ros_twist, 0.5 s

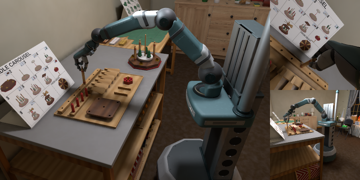R 737 -165 889, 2 -1 -100, 97 -25 2, 5, tips 15 32 124, 16 59 126, 6 44 74. Base. Camera 423 937 1486, 1 -83 -56, -100 -1 -1

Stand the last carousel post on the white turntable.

twist: {linear: {x: -0.006, y: -0.004, z: 0.052}, angular: {x: 0.00, y: 0.00, z: -0.01}}
gripper: {position: 0.000}
thumb: {thumb_x: 0.001, thumb_y: 0.011, thumb_z: -0.004}
index: {index_x: 0.001, index_y: -0.010, index_z: -0.005}
middle: {middle_x: 0.000, middle_y: 0.001, middle_z: -0.007}
cmd_vel: {linear: {x: 0.000, y: 0.000}, angular: {z: 0.000}}
